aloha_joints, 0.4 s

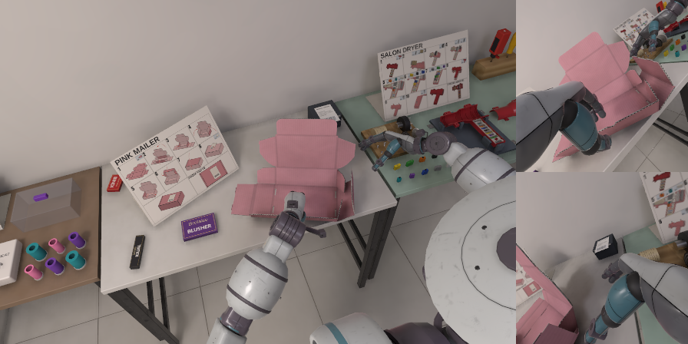R joints 39 48 -25 89 87 -44 36, 764 -282 959, 6 85 -52, 98 -16 -15, 114, tips 21 -9 153, 30 125 155, 6 125 154. L joints 37 37 -39 124 21 -66 32, 624 72 952, 24 -11 -97, -89 37 -26, 40, tips 21 -27 153, 30 -88 155, 6 -89 154. Torso joints 535. Base. Camera -27 309 2029, 63 -12 -77, -31 -94 -11
[0.653, 0.652, -0.683, 2.165, 0.362, -1.160, 0.561, 0.34, 0.021, -0.027, 0.153, 0.030, -0.088, 0.155, 0.006, -0.089, 0.154, 0.681, 0.830, -0.431, 1.552, 1.512, -0.762, 0.625, 0.96, 0.021, -0.009, 0.153, 0.030, 0.125, 0.155, 0.006, 0.125, 0.154, 0.535, 0.000, 0.000, 0.000]

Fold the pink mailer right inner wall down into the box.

[0.626, 0.721, -0.669, 2.170, 0.424, -1.002, 0.486, 0.34, 0.021, -0.028, 0.153, 0.030, -0.088, 0.155, 0.006, -0.089, 0.155, 0.681, 0.830, -0.432, 1.551, 1.513, -0.763, 0.623, 0.96, 0.021, -0.009, 0.153, 0.030, 0.125, 0.155, 0.006, 0.125, 0.154, 0.535, 0.000, 0.000, 0.000]
